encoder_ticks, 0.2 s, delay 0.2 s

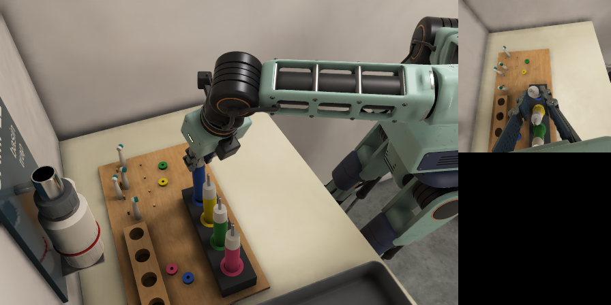R joints -74 71 -87 89 -130 -70 51, 563 151 183, 21 -40 -90, -88 -48 1, 26. Torso joints 398. Base. Camera 557 667 721, -7 -70 -71, -99 10 0
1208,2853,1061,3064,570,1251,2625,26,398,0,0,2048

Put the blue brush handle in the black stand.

1204,2852,1063,3072,575,1256,2624,16,398,0,0,2048
